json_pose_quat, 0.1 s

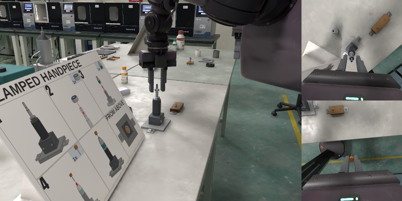R 384 -237 217, -1 0 -100, 56 -83 0, 14. L 444 89 135, 0 0 -100, -36 -93 0, 28. Base. Camera -209 601 395, 75 -56 -34, -60 -80 1
{"right": {"position": [0.384, -0.237, 0.217], "rotation": [0.001, -0.957, -0.291, 0.003], "gripper": 0.014}, "left": {"position": [0.444, 0.089, 0.135], "rotation": [0.000, 0.983, -0.182, 0.001], "gripper": 0.028}, "base": [0.000, 0.000, 0.000]}

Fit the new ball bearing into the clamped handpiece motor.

{"right": {"gripper": 0.000}, "left": {"position": [0.444, 0.089, 0.140]}}
